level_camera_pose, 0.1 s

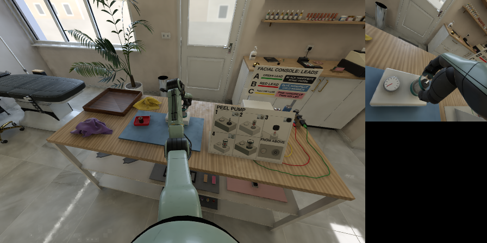R 4 552 762, -1 100 0, 54 0 84, 47, tips 17 23 148, 31 88 150, 8 90 150, -13 50 68. Camera 691, 0 66 75, 100 0 0
R501638441499600500554500584047t500500500i500500500m500500500r500500500

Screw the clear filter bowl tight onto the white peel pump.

R501638440500600500573500568032t504519496i498490498m500489497r500501498
